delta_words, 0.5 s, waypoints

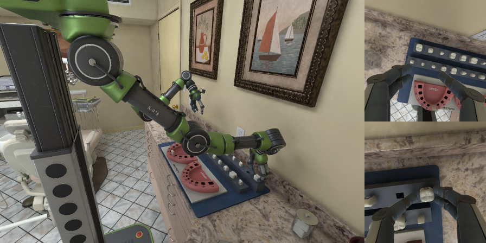R 374 553 679, 10 99 -3, 36 -7 -93, 32, tips 0 -25 145, 12 23 146, -12 25 146. L 116 367 1109, 24 97 10, 50 -4 -87, 52, tips 0 35 145, 12 -34 147, -12 -34 147. Base. Camera 634, 0 37 93, 100 -1 0

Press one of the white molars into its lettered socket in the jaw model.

R down 3 near 1 tipaway 0 close 9t500505500i500500500m500495500 L right 0 open 1t500501500i500500499m500500499 B500500500
